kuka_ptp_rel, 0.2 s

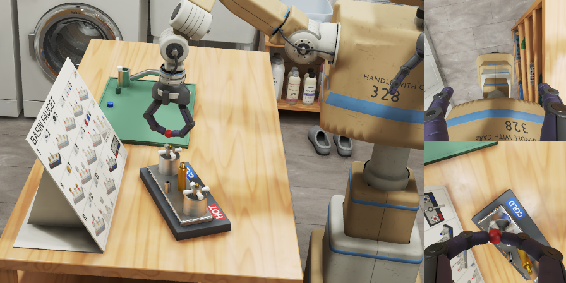R joints -2 122 -10 100 -70 29 24, 266 -580 984, -1 -1 -100, 18 98 -1, 14, tips 0 -16 129, 0 14 130. L joints 165 -12 -120 81 -41 77 -70, 284 -8 1186, 0 0 -100, 0 -100 0, 126, tips 0 75 146, 0 -74 147. Torso joints 466. Base. Camera 1752 -336 1810, -87 -8 -48, -13 99 8

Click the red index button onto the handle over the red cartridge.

R: PTP_REL {A1 -12.03, A2 3.92, A3 10.36, A4 -3.36, A5 2.91, A6 2.79, A7 5.39}
R: GRIP(0.4)
